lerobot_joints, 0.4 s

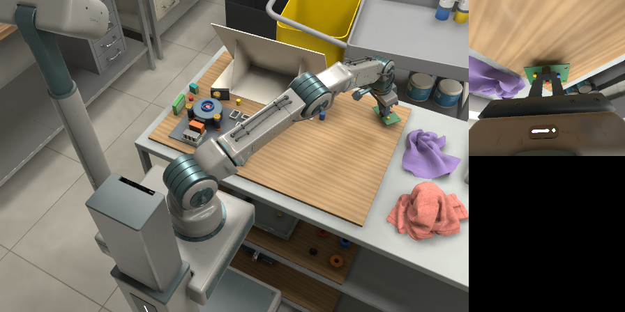R joints 30 69 15 44 -24 51 -154, 758 -337 64, 25 -20 -95, 64 77 0, 17. Torso joints 524. Base. Camera -467 -446 1180, 55 33 -77, 48 -88 -3
{"j1.pos": 29.6, "j2.pos": 69.5, "j3.pos": 14.8, "j4.pos": 43.9, "j5.pos": -23.5, "j6.pos": 50.8, "j7.pos": -154.3, "grip.pos": 15, "t1.pos": 523.8, "forward.pos": 0.0, "left.pos": 0.0, "turn_left.pos": 0.0}

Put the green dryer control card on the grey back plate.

{"j1.pos": 20.7, "j2.pos": 53.4, "j3.pos": 1.2, "j4.pos": 72.6, "j5.pos": -20.2, "j6.pos": 42.3, "j7.pos": -122.5, "grip.pos": 8, "t1.pos": 524.1, "forward.pos": -0.1, "left.pos": 0.0, "turn_left.pos": 0.0}
